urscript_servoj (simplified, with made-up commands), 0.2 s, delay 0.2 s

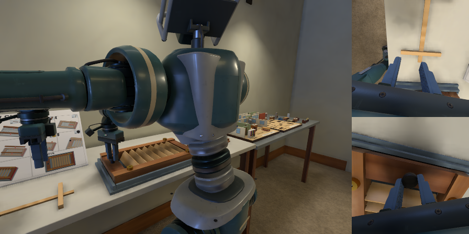R joints 77 -8 -92 78 -103 88 -21, 381 130 81, 0 -1 -100, 95 30 -1, 28. L joints 83 88 -85 126 -92 88 -71, 329 369 162, 0 0 -100, 95 -32 0, 37. Torso joints 426. Base. Camera -291 403 388, 70 -69 -19, -70 -71 0
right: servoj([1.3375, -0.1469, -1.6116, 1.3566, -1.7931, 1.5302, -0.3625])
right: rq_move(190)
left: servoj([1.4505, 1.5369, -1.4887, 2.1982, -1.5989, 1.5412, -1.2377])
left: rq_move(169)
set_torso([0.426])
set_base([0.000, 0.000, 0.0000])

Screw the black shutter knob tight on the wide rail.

right: servoj([1.2749, -0.1512, -1.5434, 1.3464, -1.8672, 1.5787, 0.4982])
right: rq_move(255)
left: servoj([1.4498, 1.5361, -1.4892, 2.1943, -1.5983, 1.5405, -1.2409])
set_base([0.000, 0.000, 0.0002])
